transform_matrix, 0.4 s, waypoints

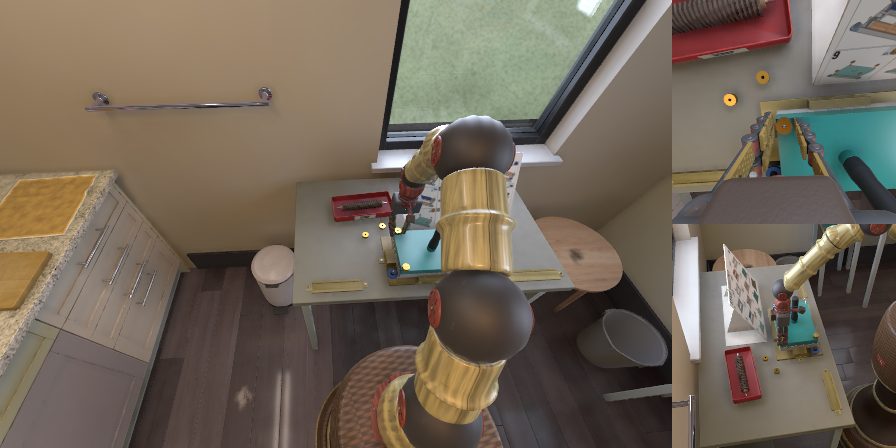R 585 -222 96, 0 0 -100, -25 -97 0, 33. Base. Camera 50 169 951, 58 -16 -80, -27 -96 0
matrix: 0.969 -0.247 0.005 0.585 -0.247 -0.969 0.002 -0.222 0.004 -0.003 -1.000 0.096; gripper: 0.033
base: 0.000 0.000 0.000

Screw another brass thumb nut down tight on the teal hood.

matrix: 0.796 0.606 -0.001 0.586 0.606 -0.796 -0.001 -0.222 -0.002 0.000 -1.000 0.096
